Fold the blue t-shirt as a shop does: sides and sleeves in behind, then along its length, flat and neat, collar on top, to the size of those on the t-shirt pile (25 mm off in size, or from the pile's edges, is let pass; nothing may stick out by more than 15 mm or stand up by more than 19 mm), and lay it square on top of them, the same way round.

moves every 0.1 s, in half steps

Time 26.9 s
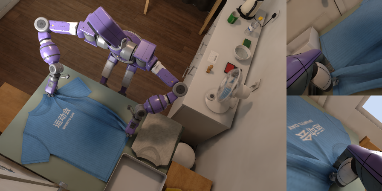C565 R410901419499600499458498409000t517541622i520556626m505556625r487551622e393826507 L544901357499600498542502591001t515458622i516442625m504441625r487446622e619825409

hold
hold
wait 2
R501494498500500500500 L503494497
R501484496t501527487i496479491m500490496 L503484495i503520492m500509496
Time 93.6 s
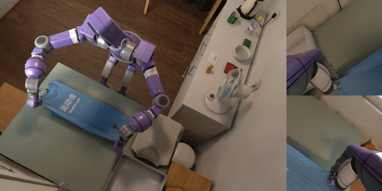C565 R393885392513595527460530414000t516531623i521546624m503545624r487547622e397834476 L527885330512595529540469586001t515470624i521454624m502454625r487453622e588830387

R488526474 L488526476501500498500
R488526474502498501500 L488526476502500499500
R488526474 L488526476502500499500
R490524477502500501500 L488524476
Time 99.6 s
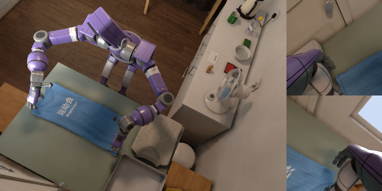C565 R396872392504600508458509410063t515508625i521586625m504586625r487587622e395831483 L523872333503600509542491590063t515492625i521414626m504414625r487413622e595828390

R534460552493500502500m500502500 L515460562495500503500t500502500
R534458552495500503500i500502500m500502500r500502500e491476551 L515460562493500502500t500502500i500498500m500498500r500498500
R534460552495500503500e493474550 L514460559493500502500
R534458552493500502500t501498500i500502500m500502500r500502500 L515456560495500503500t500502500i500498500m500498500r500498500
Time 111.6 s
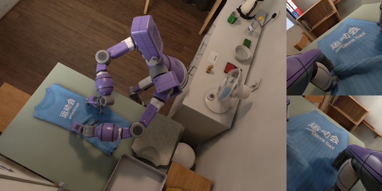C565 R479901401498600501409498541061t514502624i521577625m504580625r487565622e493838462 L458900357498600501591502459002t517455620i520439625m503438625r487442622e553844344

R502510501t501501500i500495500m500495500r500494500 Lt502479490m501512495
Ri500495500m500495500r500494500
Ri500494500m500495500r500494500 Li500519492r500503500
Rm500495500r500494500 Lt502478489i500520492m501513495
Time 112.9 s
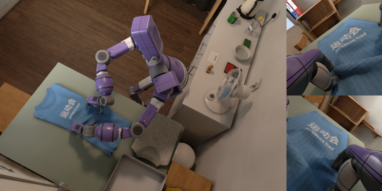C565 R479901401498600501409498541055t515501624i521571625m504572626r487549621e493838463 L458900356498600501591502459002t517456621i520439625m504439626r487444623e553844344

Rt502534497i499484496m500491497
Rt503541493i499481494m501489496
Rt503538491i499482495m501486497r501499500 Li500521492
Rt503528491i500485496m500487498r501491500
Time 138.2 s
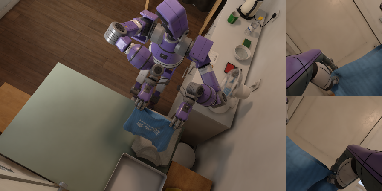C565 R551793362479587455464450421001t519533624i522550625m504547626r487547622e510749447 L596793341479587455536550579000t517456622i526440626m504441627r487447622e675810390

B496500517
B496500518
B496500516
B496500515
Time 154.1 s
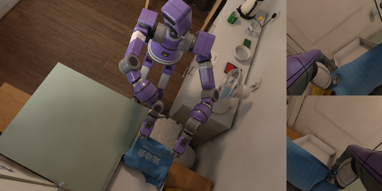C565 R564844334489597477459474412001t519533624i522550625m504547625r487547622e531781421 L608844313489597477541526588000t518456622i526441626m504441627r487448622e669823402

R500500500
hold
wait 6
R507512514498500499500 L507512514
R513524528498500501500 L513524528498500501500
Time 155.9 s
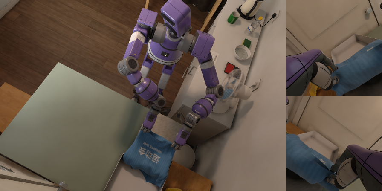C565 R570858348487595473459470414001t519533624i522550625m504547626r487547622e531785421 L615858327487596473540529587000t518456622i526441626m504441627r487448622e683832414

R520530534 L520532536
R518530534498500501500 L518530534498500501500
R518530536 L518530534
R501498498 L500500500500500500500
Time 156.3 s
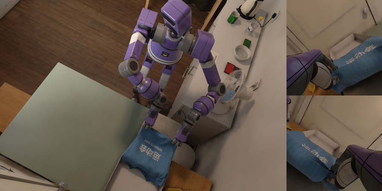C565 R574864356487595471460468414001t519533624i522550625m504547626r487547622e532789420 L618862333486595472541531586000t518456622i526441626m504441627r487448622e688833419

hold
hold
hold
hold
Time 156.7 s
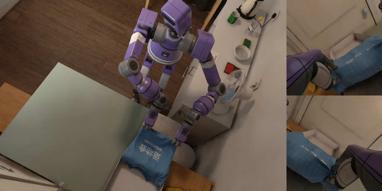C565 R573863354487595471460468414001t519533624i522550625m504547626r487547622e532788420 L617863333487595472541531586000t518456622i526441626m504441627r487448622e688834419

hold
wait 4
Le495508503
L500498500e480530511
Le464550520
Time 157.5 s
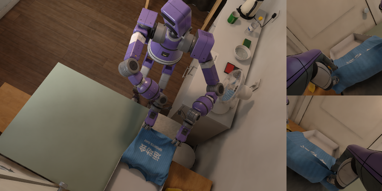C565 R573863354487595471460468414001t519533624i522550625m504547626r487547622e532788420 L617863333486595472541531586000t518456622i526441626m504441627r487448622e686836420

Le452558525
Le444558525
Le438552523
Le432548524
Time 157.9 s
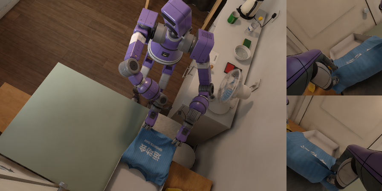C565 R573863354487595471460468414001t519533624i522550625m504547626r487547622e532788420 L618863333486595472541531586000t518456622i526441626m504441627r487448622e675848425

Le424544522
Le421538519
Le415532517
Le418522514
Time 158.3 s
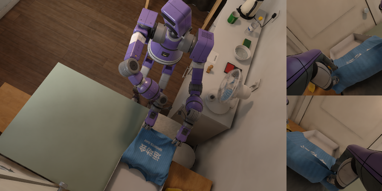C565 R573863354487595471460468414001t519533624i522550625m504547626r487547622e532788420 L618863333486595472541531586000t518456622i526441626m504441627r487448622e659856429

hold
Le481504503
hold
hold
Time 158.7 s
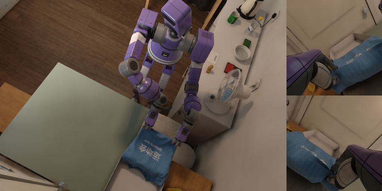C565 R573863354487595471460468414001t519533624i522550625m504547626r487547622e532788420 L618863333487595472541531586000t518456622i526441626m504441627r487448622e652857430

hold
hold
hold
R505512514 L508512510498500499500
R511524528 L512522524498500501500
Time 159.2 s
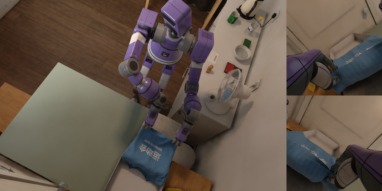C565 R574864355487595472460469414001t519533624i522550625m504547626r487547622e532788420 L618864334487595471541532586000t518456622i526441626m504441627r487448622e653858431

R516528535498500501500 L517528531498500501500
R514526533 L515526531498500501500
R515528531498500501500 L515528531498500501500
R515528531 L515530531498500501500
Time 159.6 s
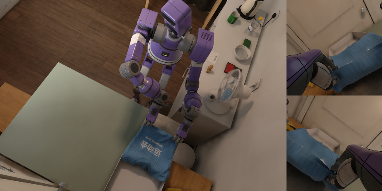C565 R577870362486594470460466415001t519533624i522550625m504547626r487547622e534792420 L622870341486594469540534585000t518456622i526441626m504441627r487448622e656862440

R515528531498500501500 L515528531498500501500
R515528531 L515528531498500501500
R515526531498500501500 L513526530
R513526528 L513526528
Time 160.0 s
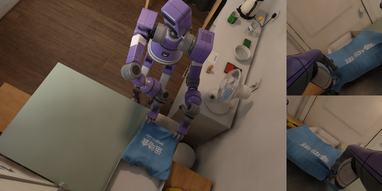C565 R580876368485594468460465415001t519533624i522550625m504547626r487547622e536797420 L624876347485594468540535584000t518456622i526441626m504441627r487448622e659864449

R510518519 L510516519498500501500
hold
L500502500500500500500
hold
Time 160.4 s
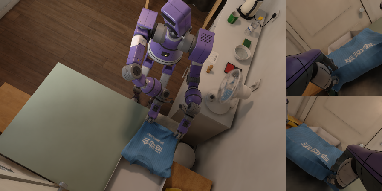C565 R581877370485594468460465415001t519533624i522550625m504547626r487547622e537798419 L625877349485593467540536584000t518456622i526441626m504441627r487448622e660865452

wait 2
L500498500
hold
R501502502 L501502502
R507510514498500501500 L507510514
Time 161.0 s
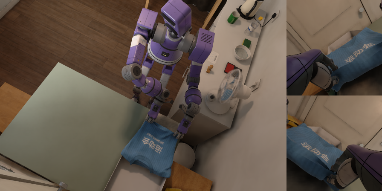C565 R581878370485593468460464415001t519533624i522550625m504547626r487547622e537799419 L625878349485593467540536584000t518456622i526441626m504441627r487448622e660865452

R512518526 L512518524498500501500
R515522531498500501500 L515522531
R515522531e507534504 L513520530498500501500
R515522529498500501500e502544509 L513522530498500501500
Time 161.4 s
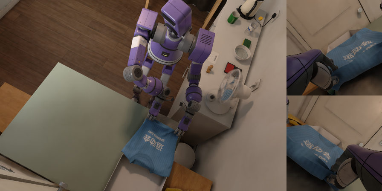C565 R584882376484593466461463416001t519533624i522550625m504547626r487547622e540803420 L628882355484593466540538584000t518456622i526441626m504441627r487448622e662865460

R513522530498500501500e504544509 L515524531498500501500
R513520530496500501500e506542510 L515522529498500501500
R515524531e505544512 L515524529498500501500
R515524531498500501500e510540511 L515522531498500501500
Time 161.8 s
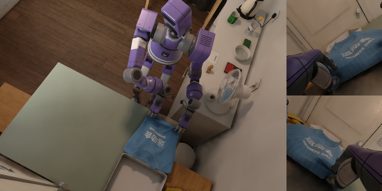C565 R587887382483592464461460417001t519533624i522550625m504547626r487547622e540813422 L631887361483592464539540583000t518456622i526441626m504440627r487448622e665865468

R512520526 L511518528
R508512517 L508514517
R504506507500500500500
L500502500500500500500
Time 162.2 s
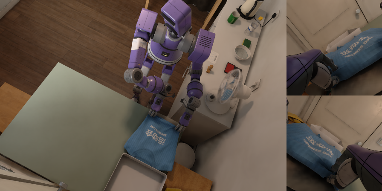C565 R588888385483591463461459417001t519532624i522550625m504547626r487547622e542816423 L632889364482591463539541582001t518456622i526441626m504440627r487448622e667865472

hold
hold
hold
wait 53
R502506507 L504504507
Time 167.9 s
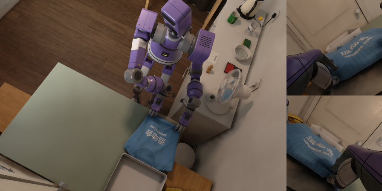C565 R588888385483591463461459417001t519532624i522550625m504547626r487547622e542816423 L632889364482591463539541582000t518456622i526441626m504440627r487448622e667865472

R507508514 L509508515
R510510519 L511510520
R511510521 L511510520
R511512521 L511510520
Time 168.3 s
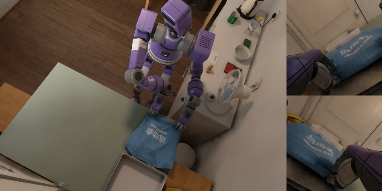C565 R589889388483591462461459418001t519532624i522550625m504547626r487547622e544818423 L634890367482591463539541582001t518456622i526441626m504440627r487448622e669864476

R511512521 L511512520
R511514521 L511512520
R511516521 L511514520e499498520
R508516517t501536484 L507512514e496500515
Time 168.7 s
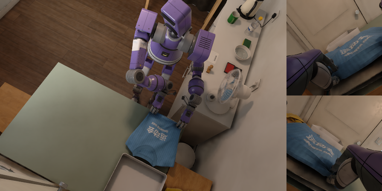C565 R591890391483591462461458418002t519532624i522550626m504548626r487547622e545819424 L636890370482591462539542582001t517457622i526441626m504439627r487448622e670863480

R505514512 Le498500508
L503512505
hold
hold
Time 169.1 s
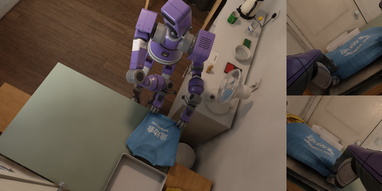C565 R591890392483591462461458418002t519532625i522551626m504548626r487547622e546819424 L636891371482591462539542582001t517457622i526441626m504439627r487448622e670863481

hold
hold
hold
hold
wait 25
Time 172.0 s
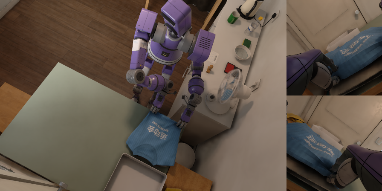C565 R592890392483591462461458418002t519532625i522551626m504548626r487547622e546820424 L636890371482591462539542582001t517457622i526441626m504440627r487448622e670863481

R501508504t500533485i497478489m501490494r500501500 L501506502t502474487m500514494r501500500
R502502507t498520493i499493497m500502498r499509501 L503500505t500489495i495510496m500504497r500491501
R502498509t496496499i500515501m499522502r499521502 L502494507t498514502i495491500m500489499r500479501
R502494509t496482500i500524500m498528501r500527501 L502492507t498529502i497482499m500486498r500475500
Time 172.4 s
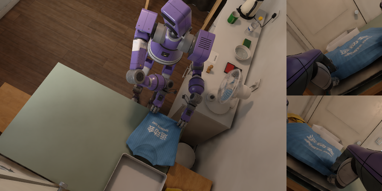C565 R592889394483591463461459417010t517533624i522558627m504560627r486561623e546819424 L636889372482591463539541582010t516462623i523438625m504435625r487435623e670863481

R502494507t496477500i499525499m499523499r500519500 L503492505t499531502i498478500m500484499r501483499
R501496502i499521498m500513498r502509498 L503494505t499521501i498484500m500488500r500490499
R501498502502500499500t500494500i500509499m500506499r501507499 L501496504502500499500t500507500i499494500m500494500
R503498505i500502500e495506503 L501498504
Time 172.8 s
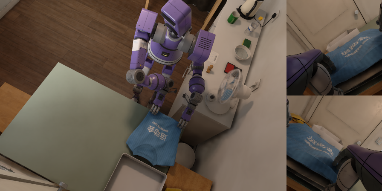C565 R592888395483592464461460417052t515513624i521581625m504578625r488577622e545819423 L637888373483592464539540583052t515487625i521420625m504421625r487421622e670863482

R503498505 L503500505t500498500i500501500r500499500
R502500507502500501500t500501500 L502500507t500499500i500501500
R501498504502500499500 L503498505502500499500
R503498505 L503500505
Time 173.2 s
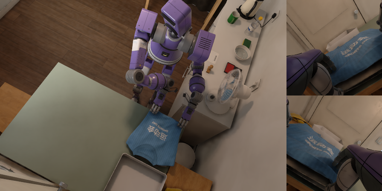C565 R593888396484592465461461417050t515514624i521580625m504579625r488579622e545819424 L637888374483592465539539583050t515486625i521420625m504421625r487420622e671862483

R501498504 L503498505
R503498505502500501500e499508504 L502498507
R503500505 L503498505502500501500
R502498507502500499500 L503498505502500499500
